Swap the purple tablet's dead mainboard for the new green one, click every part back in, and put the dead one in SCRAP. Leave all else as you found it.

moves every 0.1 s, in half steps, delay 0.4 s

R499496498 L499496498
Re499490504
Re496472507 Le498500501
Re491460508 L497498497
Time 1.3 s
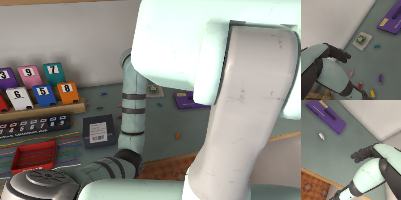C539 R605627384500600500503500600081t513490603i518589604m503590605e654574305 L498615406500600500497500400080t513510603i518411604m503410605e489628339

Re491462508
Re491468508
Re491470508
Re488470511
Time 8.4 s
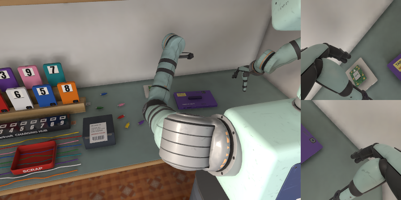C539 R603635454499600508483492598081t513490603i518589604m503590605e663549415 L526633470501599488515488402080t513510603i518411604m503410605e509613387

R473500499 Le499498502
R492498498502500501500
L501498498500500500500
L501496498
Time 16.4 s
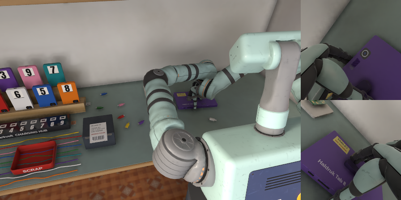C539 R559664455498599514487486598081t513492604i518586605m503587605e624581431 L568663470502599486513486402080t513508604i518413605m504413605e511604408

Rt500504500i500499500m500497500 Lt500494501i500505501m500504501
Rt500507500i500496500m500494500 L499500496t500492501i500507501m500506501
Rt500506500 Lm500506500
Rt500506500i500495500m500494501 L500500494t500495500i500504500
R499500496t500506500i500495500m500493501 L500500492t500495500i500499500m500505500
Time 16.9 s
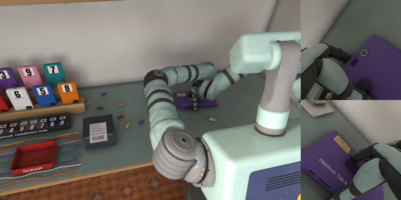C539 R559664455498599514487486598081t513493604i518586605m503587605e624581431 L568664470502599487513487402080t513507604i518414605m503413605e511604408

Rt500501500i500494500 Lt500495500m500506500
R501500496i500495500 L500498494t500493500m500501500
Ri500494500
Ri500494500 Lt500493500
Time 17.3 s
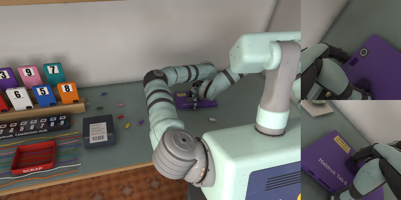C539 R559664455498599514487486598072t513499604i518581605m503586605e624581431 L568664469502599486513486402071t513502604i518418605m503417605e510604408

R501500498498500499500i500494500m500494500 Lt500493500
Rt500511501i500493500m500497500 L501500498t500493500
Rt501532499i499481500m500491501 Lt500492500
Rt503549491i499470496m500485500 Lt500488500i500507501m500505500
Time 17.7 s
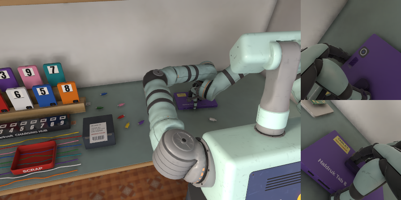C539 R559664455498599515487485598070t513497604i518577605m504584605e624581431 L568664468502599486513486402069t513499604i518417605m503417605e510604408

Rt504553486i499465494m500482499 Lt501469496i499520501m500512500
Ri499463493m500482499 Lt504453487i499533499m500519499
Rt504551485m500484499 Lt504450484i499536498m500521499
R500502500m500485499 Lt505449482i499537496m501523498
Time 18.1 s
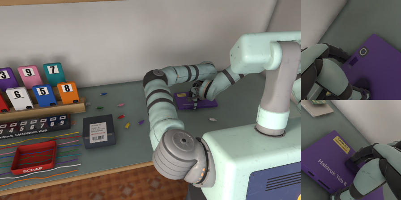C539 R559663455498599515487485598066t513501605i518577605m503581605e624581431 L568663468502599486513486402067t513497604i518417605m503417605e510604408

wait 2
R501500498504500501500 L501500498496500501500
R501500496510500501500 L500500500490500499500
R501498496514500502500 L500498500486500498500
R501496496516500502500 L500496500484500498500
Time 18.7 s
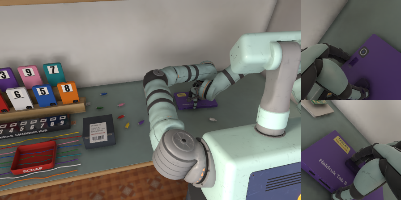C539 R559663454498599515487485598063t512502605i517577605m503579605e624581431 L568663468502599486513486402063t513495604i517419605m504419605e510604408

L501498498486500498500
Lt504449481m499519498
L499500496
hold
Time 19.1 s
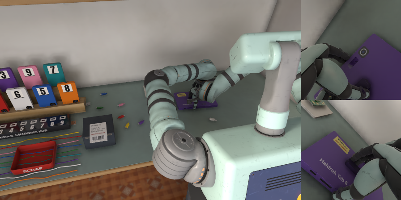C539 R559663454497598521487479597063t512502604i517577605m503579605e622581430 L568663469503598480512479403061t514494605i517420605m504420605e512604409

R501498498500500500500 L501498498500500500500
hold
hold
hold
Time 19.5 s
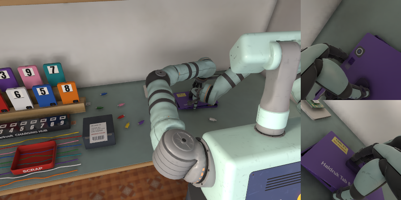C539 R559663454497597523487477596063t512503604i517577605m503579605e622581430 L568663469503597477512477404061t514494605i516421605m504420605e512604409

R500498500t504543490i500467495m501487499 L499498496500500500500t502455486i501529498m500516498
R501500502498502499500t501519499i500486500m500494500 L500500494502500501500t500480498i501512501m500507500
R501500502496502499500t499500500i500501500m500501500 L500500494504500501500t500501500i500500501m499500500
R499500502494500498500t499499500 L500500494506500502500i499500500m499500500
